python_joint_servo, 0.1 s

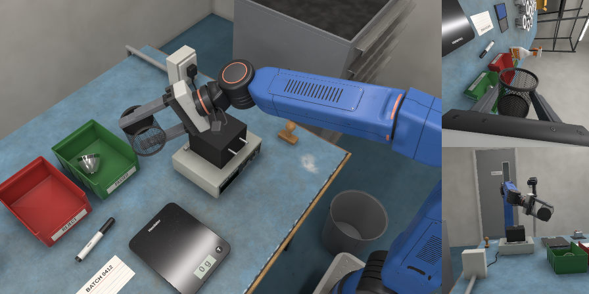R joints -6 -2 105 72 44 7, 938 179 248, 58 72 -38, 28 26 92, 78. Camera 436 483 893, 39 -48 -78, -78 -63 0
arm.servo_j([-0.103, -0.032, 1.837, 1.254, 0.769, 0.118])
arm.gripper.move(0.078)

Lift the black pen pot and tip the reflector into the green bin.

arm.servo_j([-0.067, -0.095, 1.887, 1.254, 0.868, 0.280])
arm.gripper.move(0.069)
